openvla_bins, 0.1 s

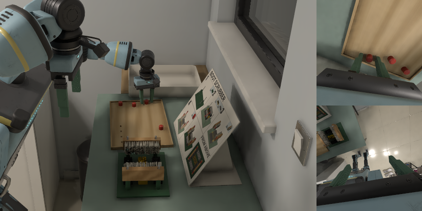R -204 -16 961, -3 87 49, -4 49 -87, 110. L -55 -24 1939, -2 87 49, -95 14 -29, 37. Base. Camera 960, 3 -87 -49

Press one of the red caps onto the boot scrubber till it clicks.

128 128 128 128 128 128 255 128 128 128 128 128 128 85 128 128 128
